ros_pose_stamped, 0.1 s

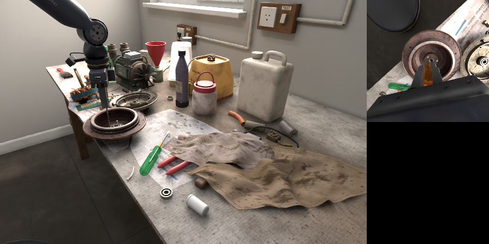R 550 31 131, 0 0 -100, 40 92 0, 19. Base. Camera 348 -702 461, 50 71 -49, 82 -58 0
pose: {position: {x: 0.5502, y: 0.0309, z: 0.1307}, orientation: {x: -0.204, y: -0.979, z: 0.000, w: 0.000}}
gripper: {position: 0.0191}
base: {forward: 0.0000, left: 0.0000, turn_left: 0.000}

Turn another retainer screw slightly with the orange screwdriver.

pose: {position: {x: 0.5509, y: 0.0314, z: 0.1291}, orientation: {x: -0.450, y: -0.893, z: 0.001, w: 0.001}}
gripper: {position: 0.0001}
base: {forward: 0.0001, left: 0.0000, turn_left: 0.000}
